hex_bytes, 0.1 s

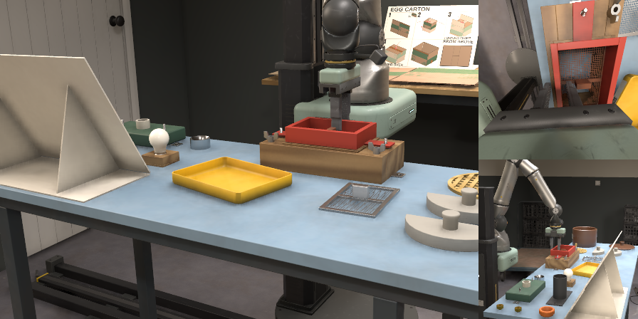R 204 300 1297, 0 100 0, -54 0 -84, 31. Base. Camera 385, -1 28 96, 100 4 0

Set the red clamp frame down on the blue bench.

7FE7FF809800800800B88800800800
